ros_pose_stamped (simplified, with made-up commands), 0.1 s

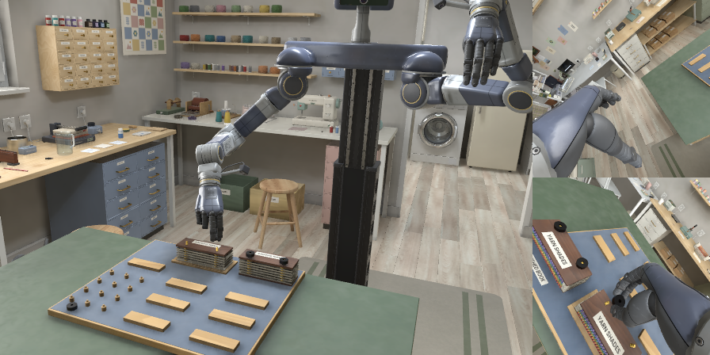R 522 -279 946, 0 0 -100, 88 47 0, 15, tips 16 31 124, 24 60 125, 6 63 125, -10 43 55, -22 41 51. L 443 323 1412, 0 0 -100, -100 0 0, 96, tips 15 12 123, 21 -106 124, 4 -106 125, -13 -107 122, -28 -104 102. Base. Camera 1597 274 1482, -90 -34 -29, -36 93 3
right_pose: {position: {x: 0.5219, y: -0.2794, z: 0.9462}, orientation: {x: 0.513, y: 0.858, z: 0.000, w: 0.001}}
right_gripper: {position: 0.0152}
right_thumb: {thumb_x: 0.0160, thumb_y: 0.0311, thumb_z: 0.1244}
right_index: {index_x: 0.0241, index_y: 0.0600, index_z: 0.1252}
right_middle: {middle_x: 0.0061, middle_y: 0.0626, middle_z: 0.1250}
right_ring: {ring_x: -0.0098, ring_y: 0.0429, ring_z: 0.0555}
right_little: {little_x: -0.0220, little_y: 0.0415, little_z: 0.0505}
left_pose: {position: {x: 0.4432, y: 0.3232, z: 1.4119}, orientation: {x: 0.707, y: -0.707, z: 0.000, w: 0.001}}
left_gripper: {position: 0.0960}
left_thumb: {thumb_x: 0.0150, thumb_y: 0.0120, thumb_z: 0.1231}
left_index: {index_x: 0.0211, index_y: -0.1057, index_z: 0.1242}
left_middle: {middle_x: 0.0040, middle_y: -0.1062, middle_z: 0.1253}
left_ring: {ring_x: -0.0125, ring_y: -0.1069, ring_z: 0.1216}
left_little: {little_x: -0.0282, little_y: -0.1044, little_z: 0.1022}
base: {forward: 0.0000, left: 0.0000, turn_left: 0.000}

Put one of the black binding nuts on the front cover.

right_pose: {position: {x: 0.5178, y: -0.2733, z: 0.9376}, orientation: {x: 0.513, y: 0.858, z: 0.000, w: 0.001}}
right_gripper: {position: 0.0006}
right_thumb: {thumb_x: 0.0174, thumb_y: 0.0486, thumb_z: 0.1185}
right_index: {index_x: 0.0223, index_y: 0.0533, index_z: 0.1234}
right_middle: {middle_x: 0.0058, middle_y: 0.0540, middle_z: 0.1214}
right_ring: {ring_x: -0.0107, ring_y: 0.0426, ring_z: 0.0556}
right_little: {little_x: -0.0215, little_y: 0.0412, little_z: 0.0509}
left_pose: {position: {x: 0.4429, y: 0.3231, z: 1.4119}, orientation: {x: 0.707, y: -0.707, z: 0.000, w: 0.001}}
